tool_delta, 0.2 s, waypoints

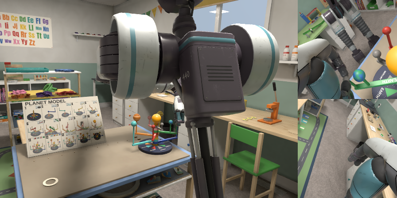R 278 184 1579, 0 100 1, -29 -1 96, 119, tips 21 -14 152, 30 130 154, 6 130 155. L 176 379 1152, 0 100 -1, -12 1 99, 1, tips 24 -42 132, 28 -71 133, 9 -56 79. Camera 536, 1 20 98, 100 -3 0

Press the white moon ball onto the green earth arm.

R499501501500500500500t500500500i500500500m500500500 L500500498500500500499t502490497i502510496m500500501
